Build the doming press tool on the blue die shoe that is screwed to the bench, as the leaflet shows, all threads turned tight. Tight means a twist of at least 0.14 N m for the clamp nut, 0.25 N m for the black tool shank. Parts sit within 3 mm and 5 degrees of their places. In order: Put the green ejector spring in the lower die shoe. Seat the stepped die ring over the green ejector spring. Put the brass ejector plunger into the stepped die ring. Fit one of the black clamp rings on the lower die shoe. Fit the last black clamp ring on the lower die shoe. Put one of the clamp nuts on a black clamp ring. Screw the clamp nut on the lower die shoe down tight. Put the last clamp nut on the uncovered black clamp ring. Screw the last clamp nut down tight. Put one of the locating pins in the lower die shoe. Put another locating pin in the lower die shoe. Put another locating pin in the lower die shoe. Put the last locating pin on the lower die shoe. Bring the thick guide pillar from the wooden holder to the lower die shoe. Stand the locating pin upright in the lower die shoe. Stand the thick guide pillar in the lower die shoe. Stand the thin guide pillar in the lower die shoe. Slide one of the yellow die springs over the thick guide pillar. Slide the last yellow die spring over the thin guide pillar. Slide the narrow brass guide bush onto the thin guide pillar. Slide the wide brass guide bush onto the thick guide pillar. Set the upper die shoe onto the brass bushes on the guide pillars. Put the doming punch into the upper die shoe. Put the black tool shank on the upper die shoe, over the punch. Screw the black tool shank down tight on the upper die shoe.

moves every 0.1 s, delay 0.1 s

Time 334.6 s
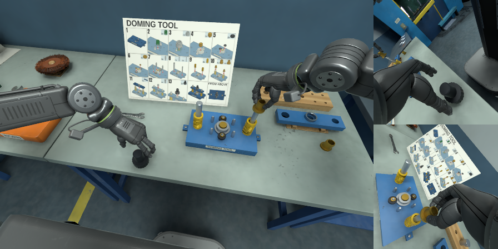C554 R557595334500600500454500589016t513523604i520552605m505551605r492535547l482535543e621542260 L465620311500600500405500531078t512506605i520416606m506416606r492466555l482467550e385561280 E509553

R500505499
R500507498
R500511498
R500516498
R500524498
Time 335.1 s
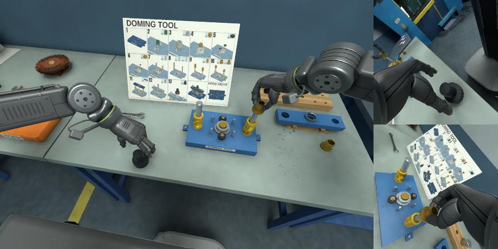C554 R557597334500600500454500589016t513523604i520552605m505551605r492535547l482535543e621543260 L465620311500600500405500531078t512506605i520416606m506416606r492466555l482467550e385561280 E509553

R500530498
R500531498
R500526498
R500517498
hold
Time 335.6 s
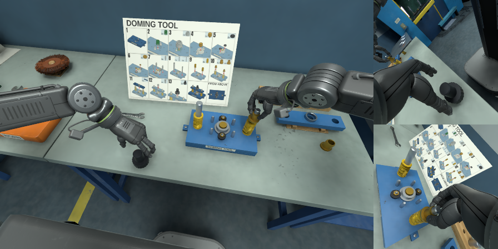C554 R557608334500600500454500589016t513523604i520552605m505551605r492535547l482535543e620548261 L465620311500600500405500531078t512506605i520416606m506416606r492466555l482467550e385561280 E509553

hold
R500500499
hold
hold
Rt500506499i499496499m500498499
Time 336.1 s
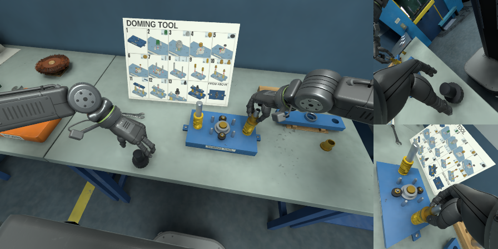C554 R557610334500600500454500589016t513523604i520552605m505551605r492535547l482535543e620549262 L465620311500600500405500531078t512506605i520416606m506416606r492466555l482467550e385561280 E509553

Rt500501500i500501500m500500501
Rt500499500m500501500
Rt500499500i500502500m500502500
Rt500498500i500502500
Rt500498500i500503500m500503500
Rt500492500i500510500m500510500r500500502l500498502
Rt500491500i500511500m500512500r500499503l500499502
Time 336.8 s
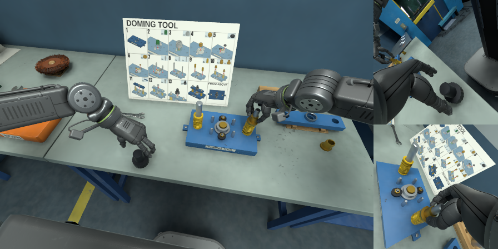C554 R557610334500600500454500589022t513520605i520555606m505554606r492535547l482535543e620549262 L465620311500600500405500531078t512506605i520416606m506416606r492466555l482467550e385561280 E509553

Rt500494500r500499506l501498505
Rt500498500l500500503
Rl500500502
Rr500500502l500500501
Rr500499502l501499503
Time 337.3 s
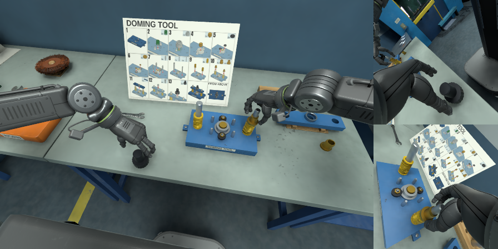C554 R557610334500600500454500589041t512512605i520566606m505566606r492534554l482533548e620549262 L465620311500600500405500531078t512506605i520416606m506416606r492466555l482467550e385561280 E509553

R500499499
R500493499
R500484499
R508480500
R522483503
R539494506e509497483
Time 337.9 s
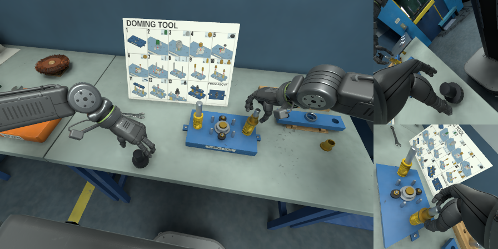C554 R558607334500600500454500589041t513512605i520566606m505566606r492533555l482533550e621548261 L465620311500600500405500531078t512506605i520416606m506416606r492466555l482467550e385561280 E509553

R552506509
R560515509
R564519508
R565521504
R566521500 L500500498
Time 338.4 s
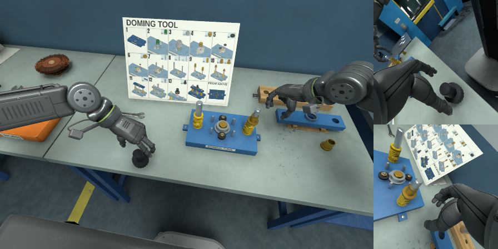C554 R577608337500600500454500589041t513512605i520566606m505566606r492533555l482533550e625549253 L465620311500600500405500531078t512506605i520416606m506416606r492466555l482467550e385561280 E509553

R565520493
R565519486e510509476
R563517480e508507473
R562516474
R559515471
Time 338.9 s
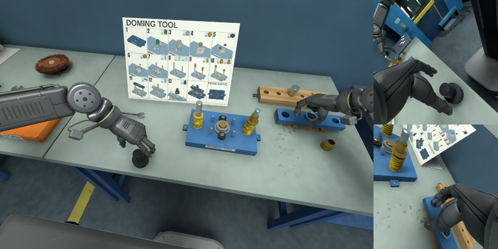C554 R603616334500600500454500589041t513512605i520566606m505566606r492533555l482533550e628554243 L465620311500600500405500531078t512506605i520416606m506416606r492466555l482467550e384561280 E509553

R557515469
R548517473
R535520480
R520519488
R509513494
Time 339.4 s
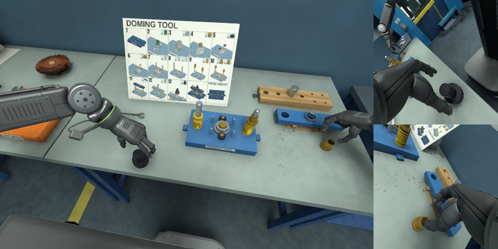C554 R624624323500600501454499589041t513512605i520566606m505566606r492533555l482533550e630557233 L465620311500600500405499531078t512506605i520416606m506416606r492466555l482467550e384561280 E509553

hold
hold
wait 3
R499499500
R498499500
hold
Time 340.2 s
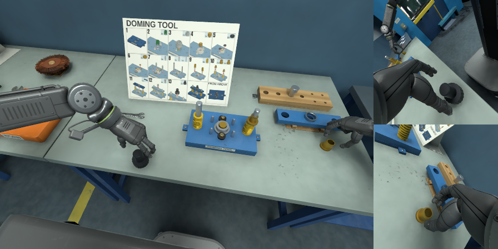C554 R626627322500600500454500589041t513512605i520566606m505566606r492533555l482533550e630558233 L465620311500600500405499531078t512506605i520416606m506416606r492466555l482467550e384561280 E509553

hold
hold
hold
R499511499t500505500i500494500m500494500
R499521498
R499521498t500505500i499494500m500494500
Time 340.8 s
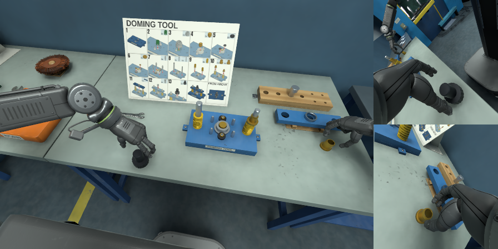C554 R626628322500600500454500589039t513513605i520564606m505565606r492533555l482533550e630558233 L465620311500600500405499531078t512506605i520416606m506416606r492466555l482467550e384561280 E509553

R499513498t500505500i499494500m500494500
Rt500504500i500494500m500494500
Rt500505500i500494500m500494500
Rt500501499i500498499m500498499
Rt500506499i500497499m500497498l500500499
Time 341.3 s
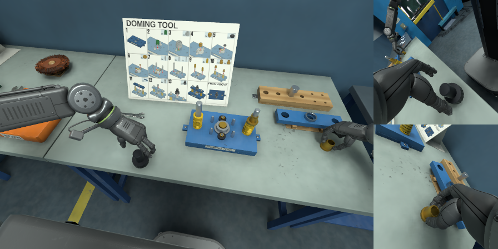C554 R626633321500600500454500589024t513519605i520555606m505556606r492533555l482533550e630560234 L465620311500600500405499531078t512506605i520416606m506416606r492466555l482467550e384561280 E509553

Rt501511498i499496499m500496498r500500498l500500498
R500498500t501512497i499495499m500495498
R499489500t501512497i499494498m500494498r500500497l501500498
R497480499l501500498
R485468496r500500498
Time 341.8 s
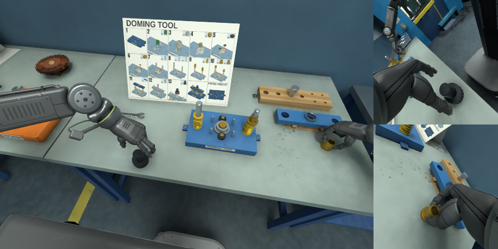C554 R626632321500600500454500589021t513521604i520554605m505555605r492533552l483533548e630560234 L465620311500600500405499531078t512506605i520416606m506416606r492466555l482467550e384561280 E509553

R471463492r500500498l500500498
R454466489
R442473486i499494499r500500498l500500498
R435479485
R432482484e500494497 Le500501501
